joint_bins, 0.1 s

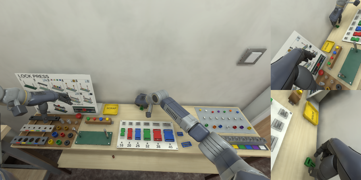R joints 16 48 -62 62 50 -50 -42, 611 -16 838, 29 -12 -95, 38 93 0, 18, tips 15 23 124, 15 70 126, 7 43 75, -9 40 66, -21 39 59. L joints 79 50 -45 107 71 -102 -25, 408 367 1044, 0 0 -100, -87 50 0, 96, tips 15 12 123, 21 -106 124, 4 -106 125, -13 -107 122, -28 -104 102. Torso joints 616. Base. Camera 115 5 1481, 71 3 -70, 5 -100 0

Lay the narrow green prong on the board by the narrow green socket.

128 127 128 127 127 129 129 49 128 128 128 128 128 128 128 128 128 128 128 128 128 128 128 128 128 128 128 128 128 128 255 128 128 128 128 128 128 128 128 128 128 128 128 128 128 128 128 128 128 128
